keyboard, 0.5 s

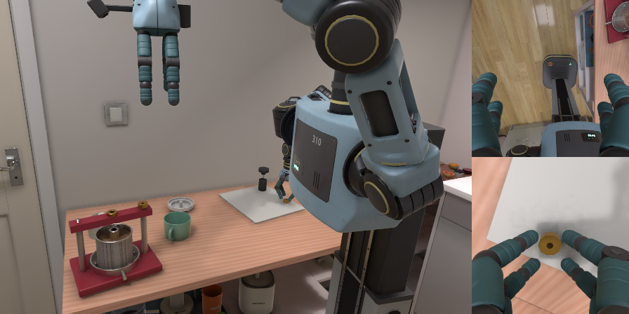R 260 645 1389, 0 100 0, -87 0 48, 24, tips 19 -20 131, 19 20 131, -19 20 131, -19 -20 131. L -117 75 532, 0 100 0, -24 0 97, 112, tips 19 66 131, 19 -66 131, -19 -66 131, -19 66 131. Base. Camera 1490, 2 32 95, 100 -5 0

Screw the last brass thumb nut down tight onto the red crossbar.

R> f11
